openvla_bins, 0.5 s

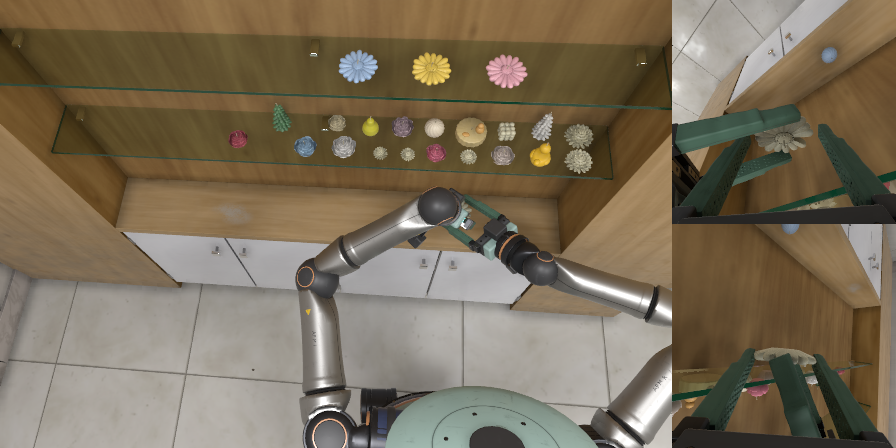R 261 -28 1241, -59 -50 63, -75 62 -21, 68. L 256 -26 1238, 32 3 95, -76 -58 28, 80. Camera 1480, -6 -38 -92

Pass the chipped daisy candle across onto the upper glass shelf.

131 129 125 128 129 130 198 102 127 90 128 128 128 255
